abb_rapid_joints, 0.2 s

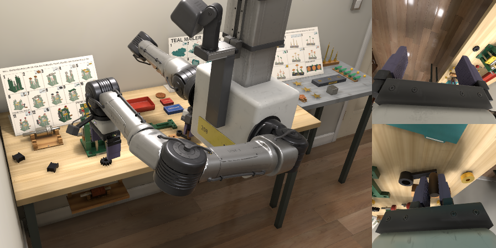R joints -12 93 -120 136 110 62 -65, -105 -398 38, 25 8 -97, -31 95 -1, 19. L joints 103 5 -84 93 103 -96 89, 440 -87 359, 0 0 -100, 0 -100 0, 94. Torso joints 524. Base. Camera 813 783 1043, -51 -67 -54, -82 57 7
T_ROB_R: MoveAbsJ [-12.3,93.3,-120.3,135.9,109.7,62.2,-64.7], vmax, fine, tool0;
T_ROB_R: g_MoveTo 19.0;
T_ROB_L: MoveAbsJ [103.1,4.9,-84.2,92.7,103.4,-96.1,89.3], vmax, fine, tool0;
T_ROB_L: g_MoveTo 94.0;
Set_torso [524.1];
Set_base [0.0,0.0,0.0];

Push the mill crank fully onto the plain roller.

T_ROB_R: MoveAbsJ [-13.1,96.1,-120.5,137.8,107.8,61.9,-64.4], vmax, fine, tool0;
T_ROB_R: g_MoveTo 8.9;
T_ROB_L: MoveAbsJ [103.1,4.8,-84.2,92.6,103.4,-96.1,89.3], vmax, fine, tool0;
Set_base [-0.1,-0.1,0.0];
